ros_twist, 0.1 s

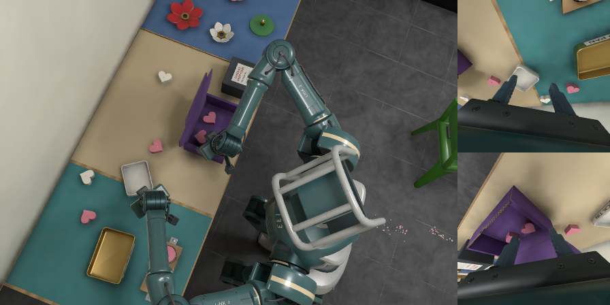R 411 -149 98, 38 -22 -90, 48 88 -1, 61. L 511 111 130, 28 -17 -95, 48 87 -1, 66. Base. Camera 247 404 1618, 5 -34 -94, -93 -37 8

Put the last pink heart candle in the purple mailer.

right_twist: {linear: {x: 0.001, y: 0.012, z: 0.003}, angular: {x: 0.00, y: 0.00, z: 0.00}}
right_gripper: {position: 0.061}
left_twist: {linear: {x: 0.012, y: 0.002, z: -0.002}, angular: {x: 0.00, y: 0.00, z: 0.04}}
left_gripper: {position: 0.066}
cmd_vel: {linear: {x: 0.000, y: 0.000}, angular: {z: 0.00}}
